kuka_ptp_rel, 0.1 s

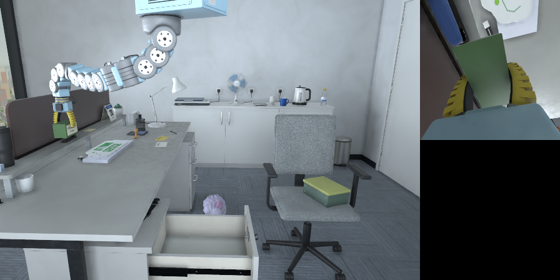R joints -45 24 28 6 15 -34 56, 767 42 980, 0 -1 -100, -89 -46 0, 65. Torso joints 330. Base. Camera -675 1006 1308, 47 -85 -25, -87 -49 0

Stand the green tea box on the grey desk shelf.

PTP_REL {A1 0.58, A2 0.34, A3 -1.60, A4 -0.46, A5 -1.51, A6 0.59, A7 1.78}
GRIP(60.8)
